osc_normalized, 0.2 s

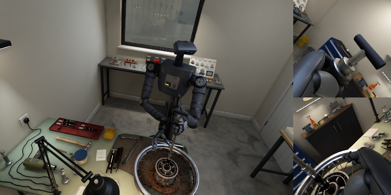R 566 180 230, 52 74 -43, 82 -58 0, 96, tips 15 -12 123, 21 104 125, 4 106 126, -12 107 122, -28 103 103. L 666 255 541, 99 -9 -7, -9 -100 0, 0, tips 16 -41 121, 19 -51 122, 5 -47 120, -12 -48 119, -25 -62 109. Base. Camera 1359 403 1157, -75 -38 -54, -51 85 11

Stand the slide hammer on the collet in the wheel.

[0.000, 0.000, 0.000, 0.000, 0.000, 0.000, -1.00, 0.000, 0.000, 0.000, 0.000, 0.000, 0.000, 0.000, 0.000, 0.000, 0.000, 0.000, 0.000, 0.000, 0.000, 0.000, -0.003, 0.008, -0.005, 0.000, 0.000, 0.000, 1.00, 0.000, 0.000, 0.000, 0.000, 0.000, 0.000, 0.000, 0.000, 0.000, 0.000, 0.000, 0.000, 0.000, 0.000, 0.000, 0.000, 0.000, 0.000]
